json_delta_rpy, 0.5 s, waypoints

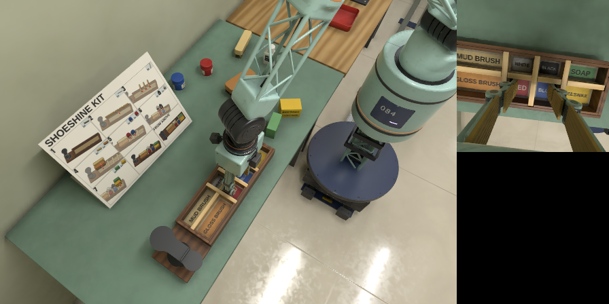R 695 -327 869, 0 0 -100, -100 0 0, 72. Camera 1062 -119 1814, -40 -27 -88, -55 83 0

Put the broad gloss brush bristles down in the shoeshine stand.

{"arm": {"position": {"x": -51.2, "y": -30.9, "z": 64.3}, "rotation": {"roll": -0.2, "pitch": 0.0, "yaw": 11.6}}}
